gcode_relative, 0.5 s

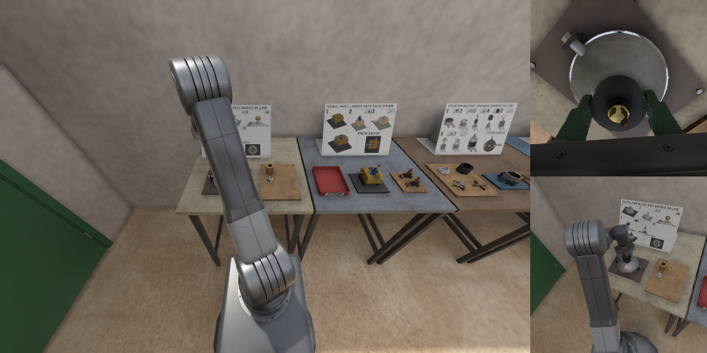R 567 189 948, 0 0 -100, 77 -64 0, 57. Camera -87 0 1537, 71 -1 -71, -1 -100 0

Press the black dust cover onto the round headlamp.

G91 G1 X-1.2 Y-0.2 Z-14.7 A0.0 B0.0 C0.0 S46.9
